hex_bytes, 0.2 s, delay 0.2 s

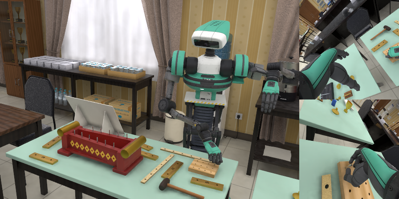R 408 832 1414, 4 100 -5, 49 -6 -87, 7, tips 17 31 106, 18 63 108, 7 43 74, -10 40 66, -21 39 60. L 621 453 1369, 0 100 1, 43 -1 90, 96, tips 15 12 123, 21 -106 124, 4 -106 125, -13 -107 122, -28 -104 102. Base. Camera 867, 1 30 95, 100 -4 0

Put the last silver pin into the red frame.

800800800800800800FFF80082C8008007D4801800800800800800800800800800800800800800800800000800800800800800800800800800800800800800800800800800800
